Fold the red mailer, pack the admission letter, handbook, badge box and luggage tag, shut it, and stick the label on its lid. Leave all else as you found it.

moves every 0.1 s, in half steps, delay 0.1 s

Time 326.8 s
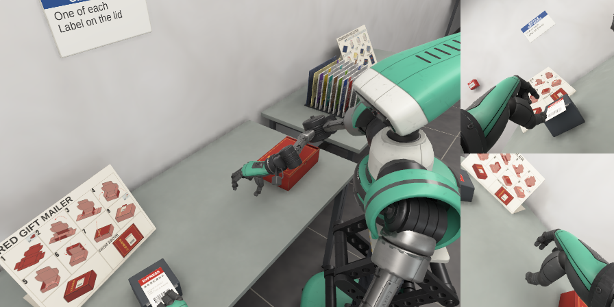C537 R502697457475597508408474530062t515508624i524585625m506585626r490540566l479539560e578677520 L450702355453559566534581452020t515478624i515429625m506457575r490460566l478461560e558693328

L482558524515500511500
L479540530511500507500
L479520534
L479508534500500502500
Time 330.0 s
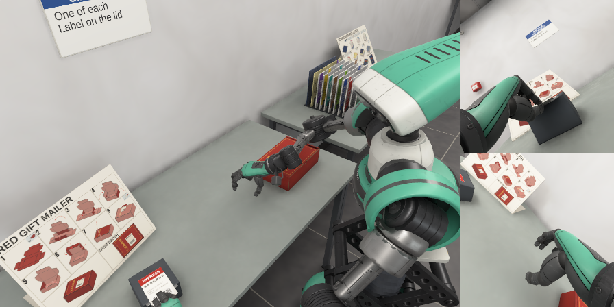C537 R502697458475597508408474530062t515508624i524585625m506585626r490540566l479539560e578677520 L440715368448545573526589463000t515461624i517450625m506457569r490460561l479461555e544690342

L504484496m500500497r500499497l500500498
L507472491e514510497
L510462485t502483493i502513494m500500497r500499498l500499498e519512494
L510452485
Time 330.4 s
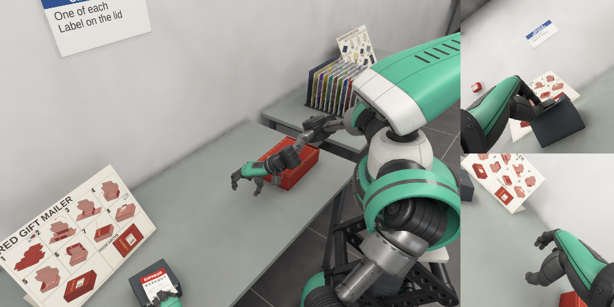C537 R502697457475597508408474530062t515508624i524585625m506585626r490540566l479539560e578676520 L441711366448546572526589462000t515461624i518452625m506457566r490459558l479460553e546692341

L509448487
L507440491502500500500t505488496i495504497m500499498r499499499l500499499
L505438492t505494500i496500500
L503440494t505497501i496500500m500499499r500499499l500499499
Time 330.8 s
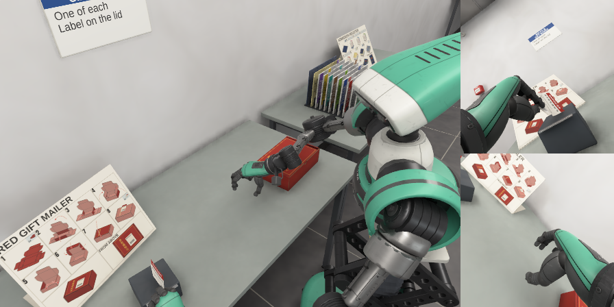C537 R502697457475597508408474530062t515508624i524585625m506585626r490540566l479539560e578677520 L443700364449546573526589463000t510454621i520457623m506456563r490459557l478459552e551694338

L502448498t507497500r500499500
L502464500t507503502i498495501m500500504r500500502l501501502
L500482500m500501507r500501505l501502505
Lt508502502m500501508r500501506l501502506
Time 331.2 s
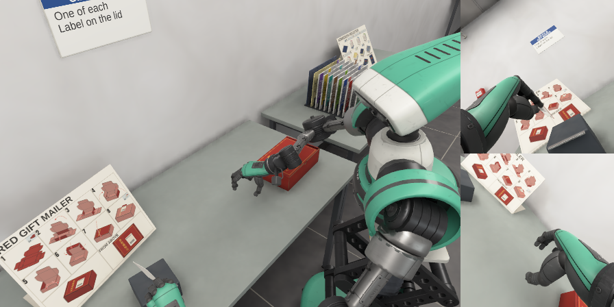C537 R502697457475597508408474530062t515508624i524585625m506585626r490540566l479539560e578676520 L443690364449546573526589463000t507456623i518455624m506456565r490458558l479459552e552693335

Lm500501506r500501506l500501505
Lm500500504
Ll500500502 B499499498
Lm500500502r500500501 B493494491
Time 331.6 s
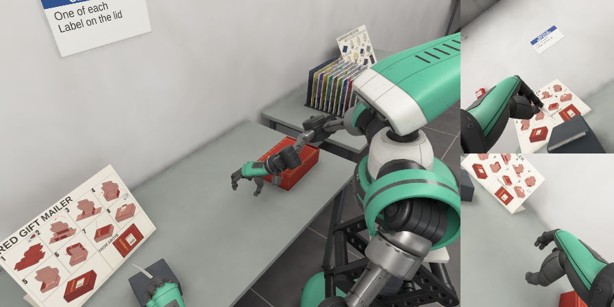C537 R502697457475597508408474530062t515508624i524585625m506585626r490540566l479539560e578676520 L443690364449545573526589463000t507457624i518454624m506457573r490460565l479461558e552693335

Lr500500501 B485486480
B477479468
B471473459
B465468452
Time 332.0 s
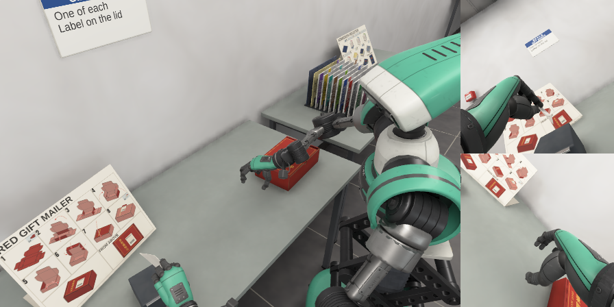C537 R513698469476597510410474536062t515508624i524585625m506585626r490540566l479539560e590676525 L448691380454545576524589461000t507458624i518454624m506457574r490460565l479461559e554693342

B461465447
B459463443
B459463442
B460464444
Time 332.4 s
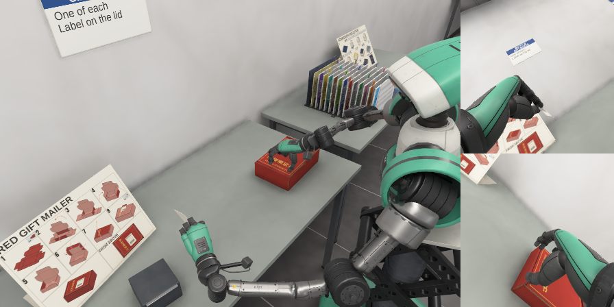C537 R542697494478597513417474549062t515508624i524585625m506585626r490540566l479539560e625676537 L464690416466545582517589458000t507458624i518454624m506457574r490460566l479461559e562693361

B462466448
B467470455
B474476463
B481482473
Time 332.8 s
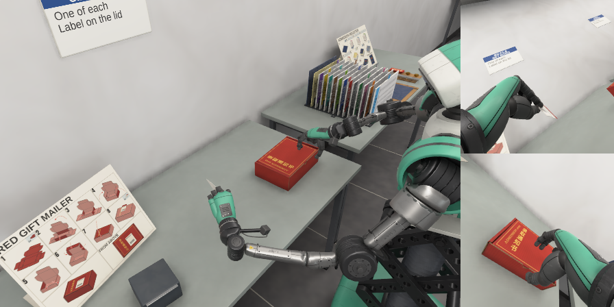C537 R572697513479597516425474560062t515508624i524585625m506585626r490540566l479539560e661676544 L484690446477545586511589456000t507458624i518454624m506457574r490460566l479461559e574693379

B489489484
hold
hold
hold
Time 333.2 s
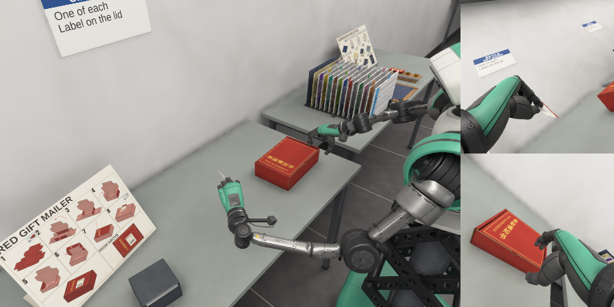C537 R581697517480597517427474563062t515508624i524585625m506585626r490540566l479539560e675676545 L489690454481545587509589456000t507458624i518454624m506457574r490460566l479461559e578693385

hold
hold
hold
hold
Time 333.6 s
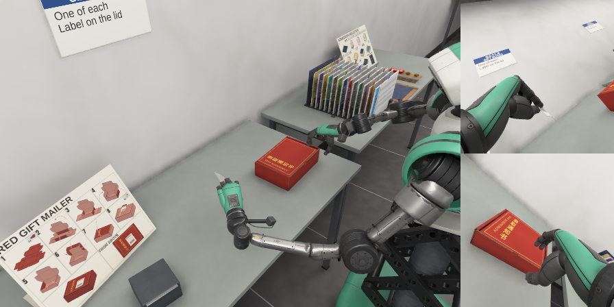C537 R580697517480597517427474563062t515508624i524585625m506585626r490540566l479539560e674676545 L489690454481545587509589456000t507458624i518454624m506457574r490460566l479461559e578693385

hold
R488500517498486496500t500502500i500499500 L526502527505490488500
R479500534499472492500t501508500i500496500m500496499r500500499l500500499 L553502555512482479500
R475498546497466490500t500503500i500497500m500498500r501500500l500501500 L569504571515478473500
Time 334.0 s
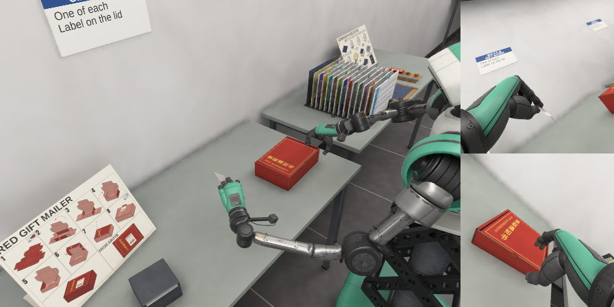C537 R578698519481597516423476559061t515509624i524585625m506585625r490540566l479539560e675676545 L492691457480545587516589458000t507458624i518454624m506457574r490460566l479461559e580695385

R475496546497464490500t500505500i500495500m500493500r501500500l500500501 L567502571517476473500
R471496545497464490500t500504500i500495500m500495500r500500501l500500501 L566504569517476473500e585542518
R472498543497464490500t500507500i500493500m500493500r499500500 L566504567516476475500e580534520
R472498543497464492500t500509500m500495500 L566502567514476475500e571526515
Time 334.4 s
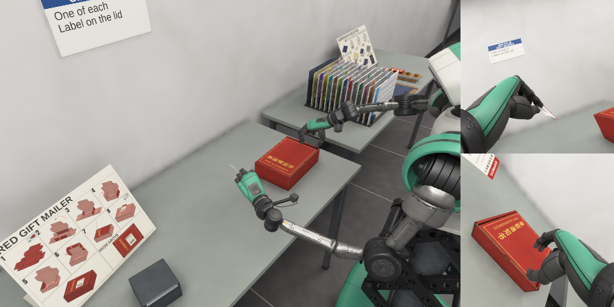C537 R573698527486599510409484538047t515516624i524578625m506578625r490540566l479539560e679670549 L505691471473539588539588472000t507458624i518454624m506457574r490460566l479461559e598705386

R474498544497464492500t500505500i500494500m500493500 L566502567515478473500e554516499
R474496542497468492500t500508500 L560500564514478475500e528506483
R476496538497470492500t500503500i500495500m500495500 L555498560514480479500e470482441
R474498536497470492500t500507500i500492500m500495500 L555500556514480479500e434466433
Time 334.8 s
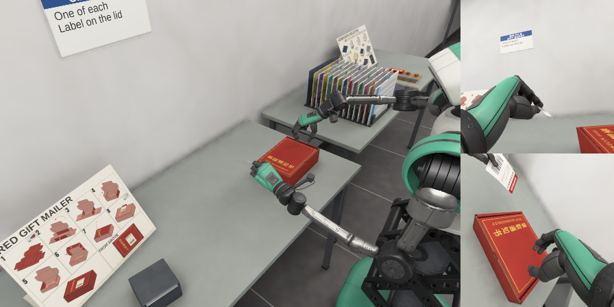C537 R568697536491599506402491516031t515525624i524572625m506571625r490540566l478539560e678666551 L518692485466536587557581489000t507458624i518454624m506457574r490460566l479461559e608709386

R472498538497468492500t500503500i500496500m500495500 L559504558514478477500e454480477
R472498539497466492500t500508500i500492500m500491500 L564508564513478473500
R474500544497466492500t500503500i500495500m500495500 L567504571513478473500
R473498546497466492500t500503500i500495500m500495500 L567502571513478473500e550524583
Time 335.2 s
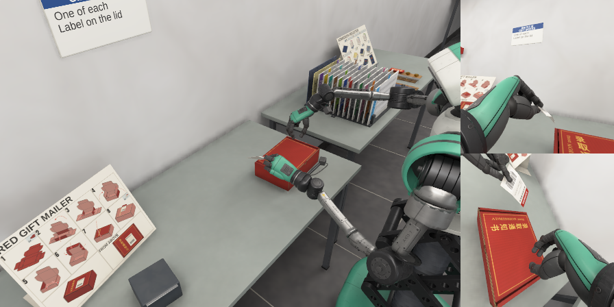C537 R562697544497600502400498493017t515531624i524563625m506562625r490540566l478539560e672663551 L530693497459533585570571506000t507458624i518454624m506457574r490460566l479461559e601706382

R472498543497464490500t500504500i500495500m500495500 L565500571515476473500e532514581
R477496532499472492500i500495500m500495500 L566500569515476473500e507502577
R489498513500486496500t500504500i500495500m500495500 L564502568515478473500e492496578
Rt500504500i500495500m500495500 L566500569514478475500e488488583
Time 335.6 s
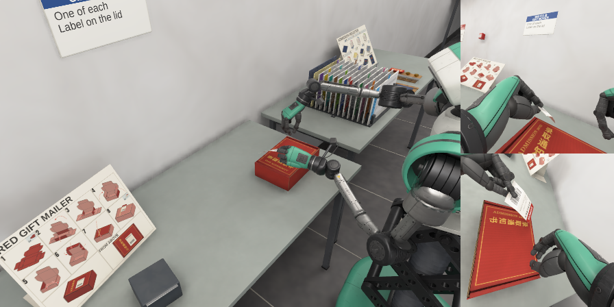C537 R558697551504600501404504472007t515535624i524557626m506556625r490540566l478539560e661660548 L543693512451534581580554526000t507458624i518454624m506457574r490460566l479461559e608709398

R502500500t500504500i500494500m500495500 L568500569512478475500e489482591
R502500502500500502500t500504500 L566500569513476473500e491474598
R500500500t500505500 L564502568513476473500e494466602
Rt500502499i499497499m500498499 L551500553510482479500e498468580
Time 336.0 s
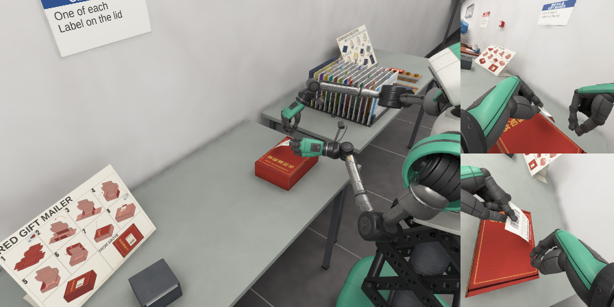C537 R558697551503600501404503471000t516540624i524551626m506551626r490540566l478539560e661660548 L556694526445535576582536544000t507458624i518454624m506457574r490460566l479461559e606706416

Rt501512495i498493497m499493496r500501498l501500498 L526498527e500480542
Rt502523490i497488495m499488494r500500497l501500497
Rt501516494i498492497m499493497r500500497 L500500498
Rt500506498i499497499m499498499r500500497l501500497
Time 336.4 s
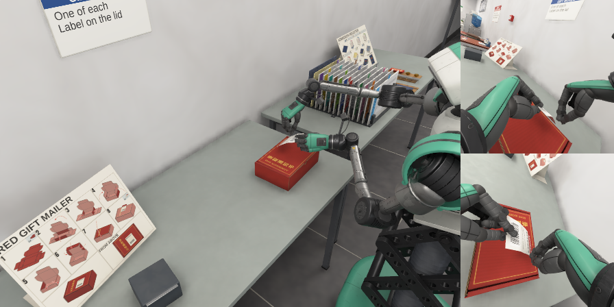C537 R558697551503600501404503471000t516543623i524549625m507548624r490540564l479539558e661660548 L561694531442536573582528550000t507458624i518454624m506457574r490460566l479461559e606701427

Rt500501500i499499500m499500500r500500497
Rt500501499r500500497l500500498
R504498500r500501498l500501498 L500500502
R504498500i499498499
